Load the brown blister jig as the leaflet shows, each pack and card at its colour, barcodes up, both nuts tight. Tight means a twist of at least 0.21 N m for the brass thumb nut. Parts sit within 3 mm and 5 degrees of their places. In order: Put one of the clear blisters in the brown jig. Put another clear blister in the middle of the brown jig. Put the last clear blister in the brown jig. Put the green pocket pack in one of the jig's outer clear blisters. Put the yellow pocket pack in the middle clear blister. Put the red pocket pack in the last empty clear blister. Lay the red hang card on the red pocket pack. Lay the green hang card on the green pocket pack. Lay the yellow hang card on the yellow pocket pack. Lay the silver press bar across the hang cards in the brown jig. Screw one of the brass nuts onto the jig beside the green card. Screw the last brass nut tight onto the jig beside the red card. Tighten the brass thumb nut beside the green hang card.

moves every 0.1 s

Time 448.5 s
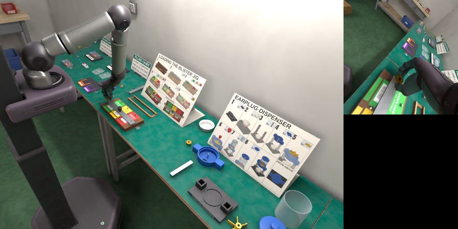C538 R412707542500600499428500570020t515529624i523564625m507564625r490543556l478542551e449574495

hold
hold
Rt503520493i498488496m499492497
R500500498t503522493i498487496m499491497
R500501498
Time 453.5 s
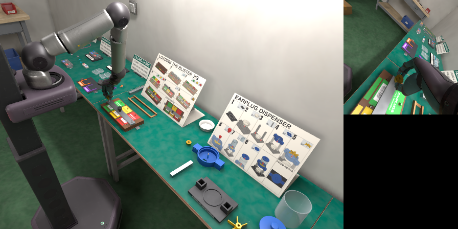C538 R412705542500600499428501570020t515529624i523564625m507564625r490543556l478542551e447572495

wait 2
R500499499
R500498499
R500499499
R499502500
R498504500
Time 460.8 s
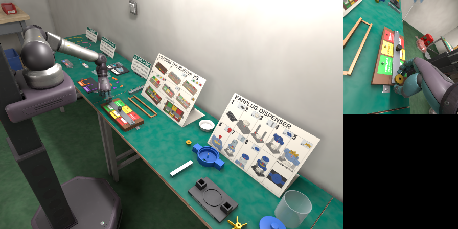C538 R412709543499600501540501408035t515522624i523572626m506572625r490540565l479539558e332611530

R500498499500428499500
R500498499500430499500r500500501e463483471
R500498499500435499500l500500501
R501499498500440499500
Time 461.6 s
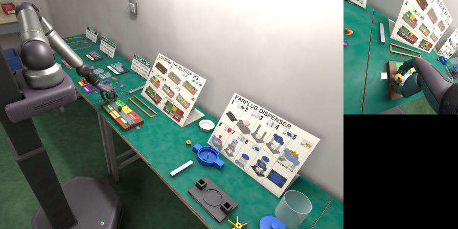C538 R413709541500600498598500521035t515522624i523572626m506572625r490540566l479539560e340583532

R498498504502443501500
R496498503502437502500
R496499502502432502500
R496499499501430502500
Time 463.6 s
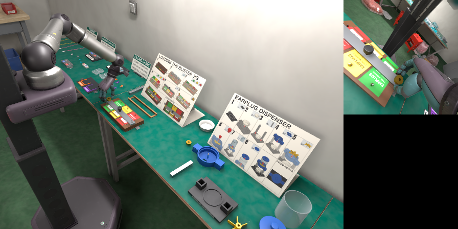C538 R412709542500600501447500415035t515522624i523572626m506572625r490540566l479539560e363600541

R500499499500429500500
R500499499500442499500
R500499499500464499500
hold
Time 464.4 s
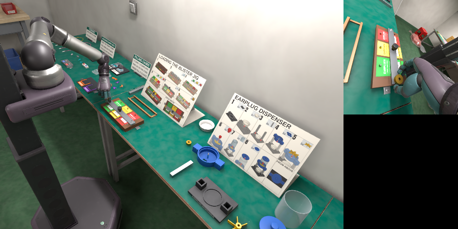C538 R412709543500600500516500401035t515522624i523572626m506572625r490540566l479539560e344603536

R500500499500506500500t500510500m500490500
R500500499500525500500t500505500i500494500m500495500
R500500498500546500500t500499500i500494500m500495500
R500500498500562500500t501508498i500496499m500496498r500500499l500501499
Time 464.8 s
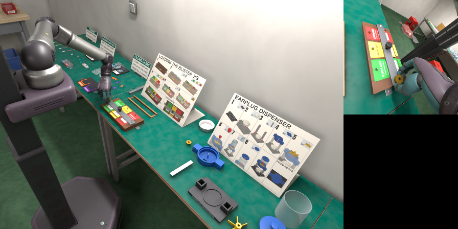C538 R412709542500600500485500401023t515526625i524565626m506564626r490540566l479539560e349603538

R501499498500569500500t502518495i499493498m499492497r500500497l501500498
R500498499500572501500t503526491i499491496m499491495l501500497
R500498498500573501500t504524492r500500497l501500497
R500498498500573501500t505524492i499490497m500490496r500500497
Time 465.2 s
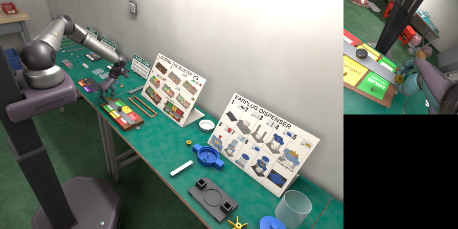C538 R412709543501600500419500442019t513529624i524564625m506563624r490540563l479539556e368600542

R500498498500573501500i498490497r500500497l501500497e541484502
R499498498500573501500r500500497l500500498
R499498498500573500500t506522493m500491497r500500497l500500498
R499498498500573500500i498491497m500492497l500501498
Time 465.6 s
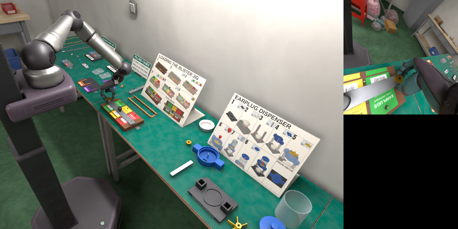C538 R412709543500600500402500520019t514529624i524564625m506562625r491540559l479539554e380594542

R499498497501573500500t505521494i499491498r499501498l500501498e516475496
R499498497501573500500t505520494i499492498
R499498497500572500500m499493497r500501498l500501499
R499498498500572500500t505519494r500501499l500501499e500477494
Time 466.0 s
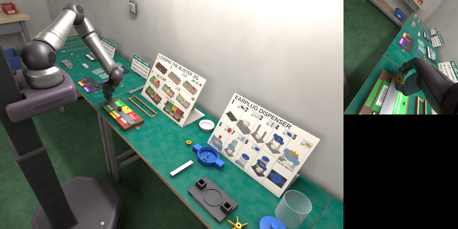C538 R412709543500600500447500585019t514528624i524564625m506562625r490541557l479541552e385586540

R499499498500572500500t505518495i499493498m500494498r500501499e490480495
R498499498500573500500t504517495m500495498r500501499l500501499
R498498498500573500500r500501499e468483495
R499498498500573500500i499494498r500501499
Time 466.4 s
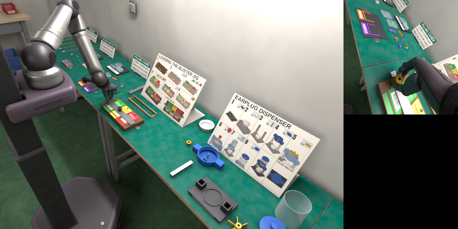C538 R413709543500600500526500597020t515528624i524564625m506562625r490542556l478542551e380580539

R499498498500572500500
R499498498500569499500t504517495m500496498e435491490
R499499498500565499500
R498499497500559499500
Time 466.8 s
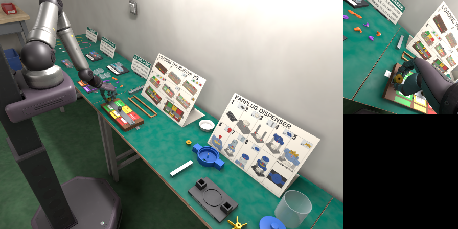C538 R413709542501600499585500552020t516528624i524564625m506561624r490543556l478542551e362576537

R498499497501553500500
R497500499501547501500e385560458
R497499501502545501500t502520494i498492498e395577452
R497498502501548500500
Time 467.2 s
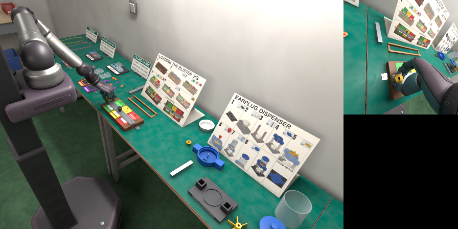C538 R412710542499600500600501500019t516529624i524565625m506561624r490543556l478542551e330590528

R498498502500553499500t502521494i498490497m500496499
R499498502499560499500t503520494
R500499501499566499500t503519494m500494498
R501499500499570499500t504518494i498490497
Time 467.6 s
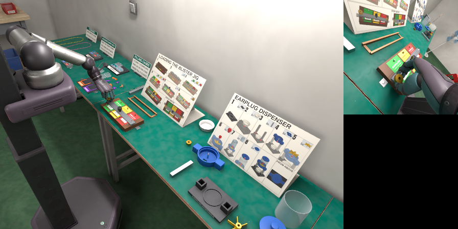C538 R412710542499600500578501438019t515530624i524565625m506562625r490543556l478542551e321610522

R501499500499572499500
R501499499499572500500t504517495m500495498e556504536
R502498499500572500500
R502499499500572501500e563497531
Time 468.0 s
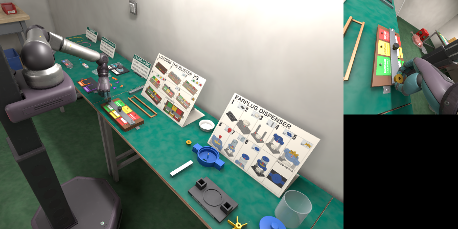C538 R412710543501600501509501400019t515529624i523565625m506562624r490543556l478542551e337612533

R501499498500573501500
R501499498500573501500e562491522
R501498498499572501500
R501498497499557501500
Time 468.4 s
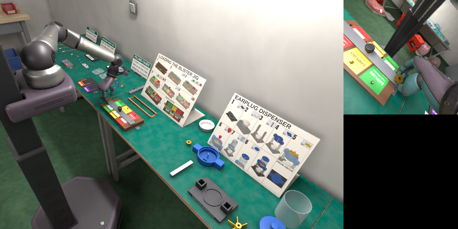C538 R412710543501600500434501425019t514529624i523564625m506562624r490543556l478542551e357609540

R501498497500535501500
hold
hold
hold
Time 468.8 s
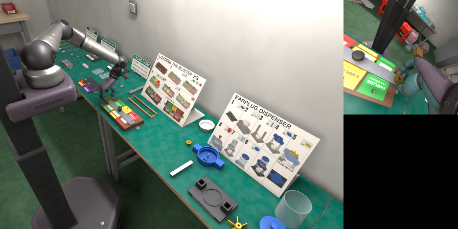C538 R412710543500600501420501440019t514529624i523565625m506562624r490543556l478542551e364606542

R500499499500500500500
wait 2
R500499498
hold
R500499499
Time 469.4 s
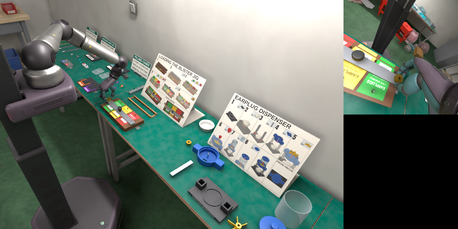C538 R412710543500600500420500440019t515529624i523565625m506562624r490543556l478542551e364606542

hold
hold
hold
R500499497500499500500t503511497i499494498m500497499
R500499496500494500500t500502500i500499500m500499500
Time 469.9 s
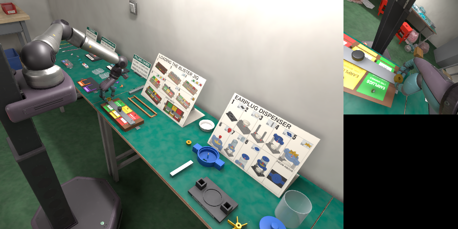C538 R412710543500600500420500440019t515529624i523565625m506562624r490543556l478542551e364606542

R500499496500476500500t500498500i500502500m500502500
R500499496500455500500t500496500i500504500m500504500e466510492
R500499497500438500500t500494500i500507500m500508500r500499502l500499501e452513487
R500499499499430500500t500494499i500505500m500509500r500497503
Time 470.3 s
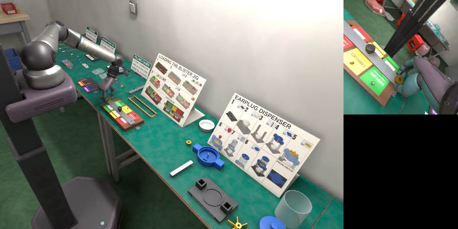C538 R412710542500600501450501414028t515524625i523569625m506566625r490542556l478542551e356609540

R500498500499428500500t500496500m500506501r500498506l501498505e438509476
R500498500499428500500t500499500r500499504l501499504
R500498499500428500500r500500503l501498504e436506466
R499498499500428499500t500501500r500500502l501498503
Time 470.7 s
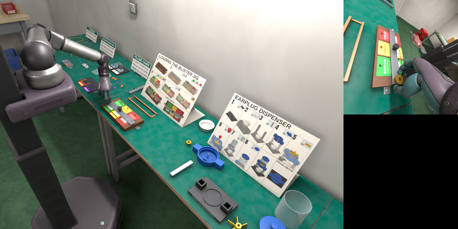C538 R412709543499600500528500404036t515521625i523572625m506573626r490540561l479540555e336611532

R499498499500428499500r500500502l500499503
R499499499500428499500r500500502l500500502
R500498499500432499500r500500502e469477476
R500499499501436499500r500500502l500501501
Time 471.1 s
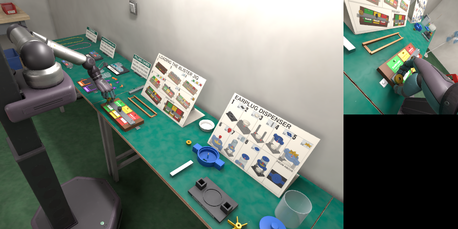C538 R412709543499600500589501454036t515521624i523572625m506572626r490540564l479538558e321607522

R500499498501442499500
R501499497500447499500r500500501
R502498497500450499500l500500501e593424543
R502497499500449499500e608438539
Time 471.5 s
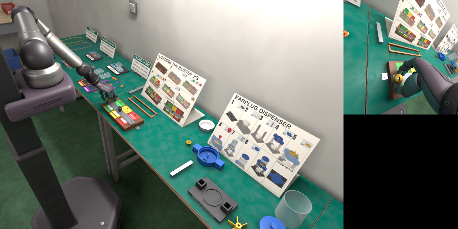C538 R413710541500600498599500515036t515521624i523572625m506572626r490540565l479539559e335586531

R499497502502444500500
R497497504502440501500
R496498503502435502500e576498514
R496499501501431502500e564508510
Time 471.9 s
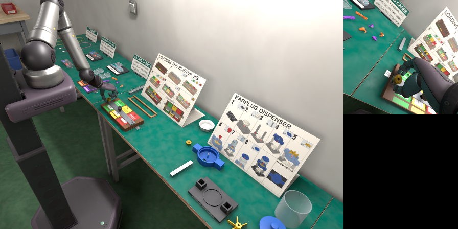C538 R413709543502600499569500572036t515521624i523572625m506572626r490540566l478539560e366576538

R496500498501429502500e553513508
R498500496501428502500e545515506
R499500496500428502500e535518504
R500500496500428501500e524520504
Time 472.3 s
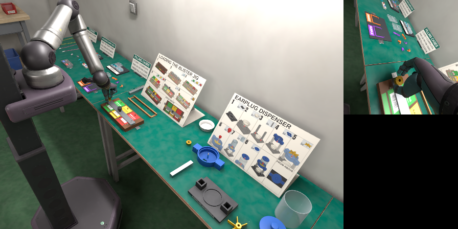C538 R412709544501600501495499600036t515521624i523572625m506572626r490540566l478539560e382581539

R501500496499428500500e513522504
R502500496499428500500e502524505
R503500496499428500500e496526505
R503500497499428500500e489527505
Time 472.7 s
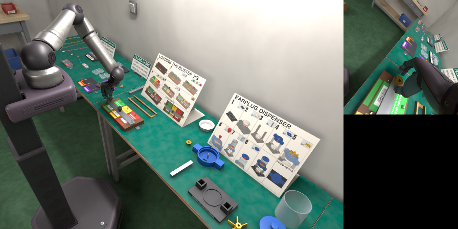C538 R411709543500600501424500565036t515521624i523572625m506572626r490540566l478539560e384588541

R503500497499428500500
R502500498499428500500
R502500498499428500500
R501500498500428500500e466524501
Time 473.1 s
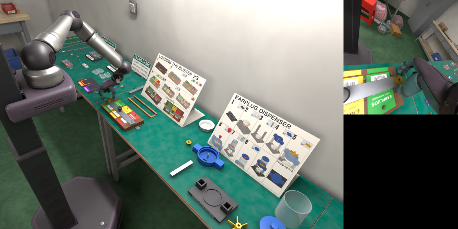C538 R412709543500600500401500489036t515521624i523572625m506572626r490540566l478539560e378595542

R501499498500429500500
R500499499500429499500
R500500499500429499500
R500500500500428499500
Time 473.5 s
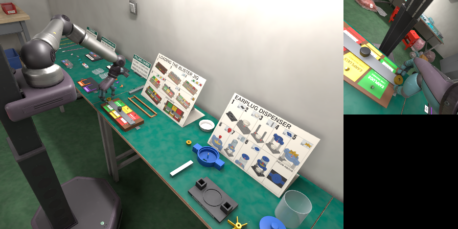C538 R412709542500600500440500420036t515521624i523572625m506572626r490540566l478539560e364601542

R500499499500428500500
R500499499499435500500
R500498499499455500500
R500499499
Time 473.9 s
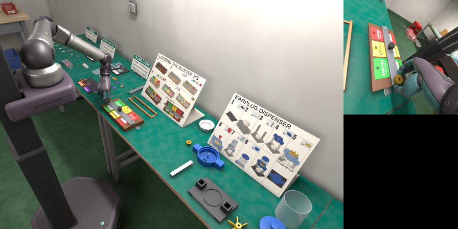C538 R412709542499600500509500400036t515521624i523572625m506572626r490540566l478539560e346602537

hold
hold
hold
R500499499501501500500t500503500i500498500m500497500
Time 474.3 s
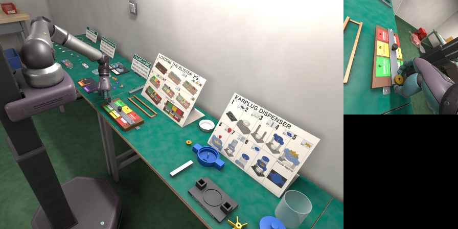C538 R412709543500600499516499401035t515521624i523572625m506572626r490540566l478539560e344603536

R500499499501506500500t500511500i500495500m500489500
R500500499501525500500t500505500m500495500
R500500499500546500500t500505500i500495500m500494500
R501500498500562500500t500499500i500495500m500497500
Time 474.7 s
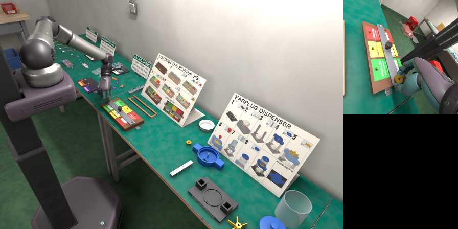C538 R412709543500600500486500401023t514527625i523566625m506565626r490540566l478539560e350602538

R501499498500569500500t500501500i500499500m500499500
R500499498500572500500t502511497i500497499m500496498r500500499l501500499
R500499499500573501500t503521494i499494498m500492496r500500497l501500497
R500499499500573501500t504524492i499491497m500489495
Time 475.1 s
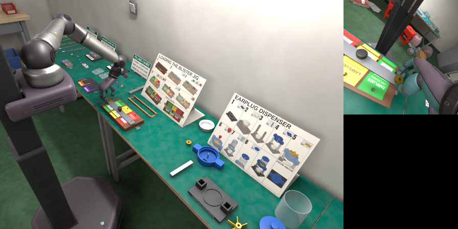C538 R412709543501600500419501442021t514528624i524564625m506564625r490540564l479539558e368600542

R500499498500573501500r500500497l501500497e542484502
R499498498500573501500i499490497m500489496r500500497l501500497
R499498498500573501500
R499498498501573500500r500500497l500500498e525476496
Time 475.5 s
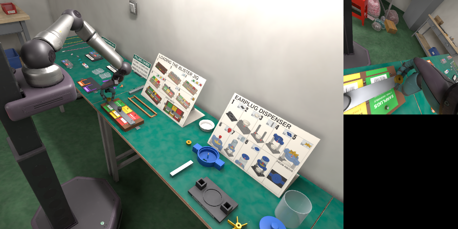C538 R412709543500600500402500519020t514528624i524563625m506564625r491540560l480539555e381594542

R499498498501573500500t504522493i498492497r500500497l500500498
R499498498500573500500e512476495
R499498498500573500500t504520494i498493498m499490496r499501498l500501498
R499499498500573500500m499491496e498478496
